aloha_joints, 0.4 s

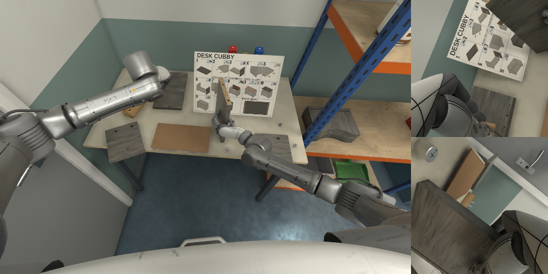R joints 18 34 -52 89 58 16 -111, 678 -128 929, 100 8 -1, -8 100 0, 11, tips 16 34 134, 25 61 135, 7 61 135, -12 61 131. L joints 53 36 -62 92 30 -63 22, 748 132 1029, 21 33 -92, -77 64 5, 0, tips 17 -41 135, 17 -61 137, 7 -48 69, -11 -46 62. Torso joints 899. Base. Head -5 56. Camera 127 -6 1586, 56 -5 -83, -9 -100 0
[0.932, 0.634, -1.088, 1.598, 0.532, -1.105, 0.378, 0.00, 0.017, -0.041, 0.135, 0.017, -0.061, 0.137, 0.007, -0.048, 0.069, -0.011, -0.046, 0.062, 0.322, 0.591, -0.914, 1.556, 1.005, 0.273, -1.933, 0.11, 0.016, 0.034, 0.134, 0.025, 0.061, 0.135, 0.007, 0.061, 0.135, -0.012, 0.061, 0.131, 0.899, 0.000, 0.000, 0.000, -0.089, 0.976]

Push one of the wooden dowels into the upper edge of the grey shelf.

[1.008, 0.571, -1.105, 1.693, 0.544, -1.264, 0.464, 0.00, 0.019, -0.047, 0.133, 0.018, -0.053, 0.134, 0.007, -0.048, 0.072, -0.011, -0.045, 0.064, 0.321, 0.591, -0.914, 1.557, 1.006, 0.273, -1.933, 0.01, 0.022, 0.090, 0.098, 0.019, 0.026, 0.115, 0.006, 0.046, 0.127, -0.011, 0.053, 0.128, 0.899, 0.000, 0.000, 0.000, -0.088, 0.976]
